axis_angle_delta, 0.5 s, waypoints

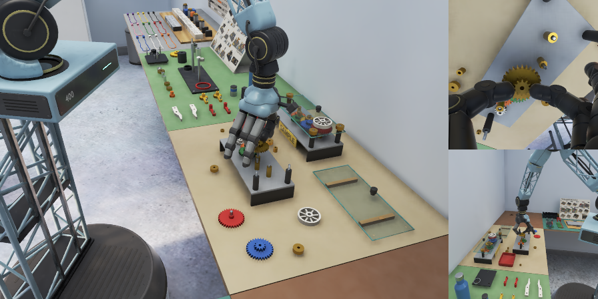R 614 110 107, -2 -4 -100, -50 -87 4, 19, tips 0 -24 158, 30 95 176, 0 18 161, -30 98 175. Base. Camera 669 -787 666, -14 83 -54, 99 17 0

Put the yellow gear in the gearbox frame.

position: 0.0 0.0 -0.6; rotation: -0.21 0.05 0.98 5.8; gripper: 0.4; thumb: 0.0 0.7 -0.3; index: 0.0 0.0 0.0; middle: 0.0 -1.1 -0.5; ring: 0.0 -0.4 0.1
base: 0.0 0.0 0.0
